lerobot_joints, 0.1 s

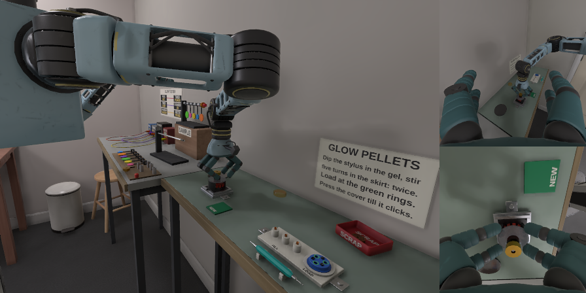R joints 88 49 -106 104 -95 74 74, 461 -198 52, 0 0 -100, -95 31 0, 29, tips 19 -23 109, 19 23 109, -19 23 109, -19 -23 109. L joints 27 37 -2 124 -76 67 -121, 443 92 381, 25 -96 -13, -97 -25 -4, 112, tips 19 66 131, 19 -66 131, -19 -66 131, -19 66 131. Torso joints 736. Base. Camera -57 -646 316, 73 64 -22, 66 -75 2
{"right_j1.pos": 88.4, "right_j2.pos": 48.6, "right_j3.pos": -105.6, "right_j4.pos": 103.6, "right_j5.pos": -95.1, "right_j6.pos": 73.8, "right_j7.pos": 74.0, "right_grip.pos": 26, "right_thumb_x.pos": 18.6, "right_thumb_y.pos": -22.7, "right_thumb_z.pos": 109.4, "right_index_x.pos": 18.6, "right_index_y.pos": 22.8, "right_index_z.pos": 109.4, "right_middle_x.pos": -18.6, "right_middle_y.pos": 22.7, "right_middle_z.pos": 108.8, "right_ring_x.pos": -18.6, "right_ring_y.pos": -23.3, "right_ring_z.pos": 109.0, "left_j1.pos": 26.8, "left_j2.pos": 37.0, "left_j3.pos": -2.3, "left_j4.pos": 123.7, "left_j5.pos": -76.3, "left_j6.pos": 67.1, "left_j7.pos": -121.2, "left_grip.pos": 100, "left_thumb_x.pos": 18.6, "left_thumb_y.pos": 66.1, "left_thumb_z.pos": 131.0, "left_index_x.pos": 18.6, "left_index_y.pos": -66.2, "left_index_z.pos": 131.0, "left_middle_x.pos": -18.6, "left_middle_y.pos": -66.2, "left_middle_z.pos": 131.0, "left_ring_x.pos": -18.6, "left_ring_y.pos": 66.2, "left_ring_z.pos": 131.0, "t1.pos": 735.9, "forward.pos": 0.0, "left.pos": 0.0, "turn_left.pos": 0.0}

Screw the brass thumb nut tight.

{"right_j1.pos": 88.4, "right_j2.pos": 47.3, "right_j3.pos": -105.4, "right_j4.pos": 101.0, "right_j5.pos": -94.8, "right_j6.pos": 74.0, "right_j7.pos": 38.8, "right_grip.pos": 26, "right_thumb_x.pos": 18.6, "right_thumb_y.pos": -22.8, "right_thumb_z.pos": 109.4, "right_index_x.pos": 18.6, "right_index_y.pos": 22.9, "right_index_z.pos": 109.3, "right_middle_x.pos": -18.6, "right_middle_y.pos": 22.8, "right_middle_z.pos": 108.7, "right_ring_x.pos": -18.6, "right_ring_y.pos": -23.1, "right_ring_z.pos": 108.9, "left_j1.pos": 26.6, "left_j2.pos": 37.0, "left_j3.pos": -2.2, "left_j4.pos": 123.8, "left_j5.pos": -76.2, "left_j6.pos": 67.0, "left_j7.pos": -121.2, "left_grip.pos": 100, "left_thumb_x.pos": 18.6, "left_thumb_y.pos": 66.1, "left_thumb_z.pos": 131.0, "left_index_x.pos": 18.6, "left_index_y.pos": -66.2, "left_index_z.pos": 131.0, "left_middle_x.pos": -18.6, "left_middle_y.pos": -66.2, "left_middle_z.pos": 131.0, "left_ring_x.pos": -18.6, "left_ring_y.pos": 66.2, "left_ring_z.pos": 131.0, "t1.pos": 736.3, "forward.pos": 0.1, "left.pos": -0.1, "turn_left.pos": 0.0}
